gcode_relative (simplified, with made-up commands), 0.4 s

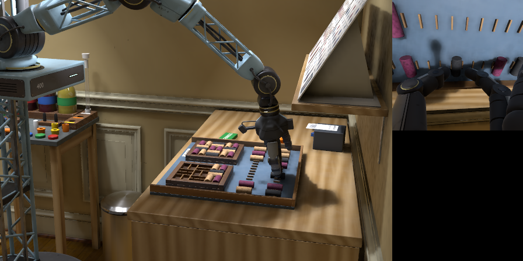R 926 82 50, 17 10 -98, -9 99 9, 27, tips 0 -26 176, 30 122 160, 0 24 178, -30 125 157. Camera 1169 -1505 616, -30 92 -27, 95 31 1

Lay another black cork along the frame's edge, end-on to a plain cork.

G91 G1 X-0.2 Y0.1 Z-10.0 A0.0 B0.0 C0.0 S25.7
M100 (thumb) 0.0 2.2 0.1
M100 (index) 0.0 -1.3 1.3
M100 (middle) 0.0 -1.1 0.1
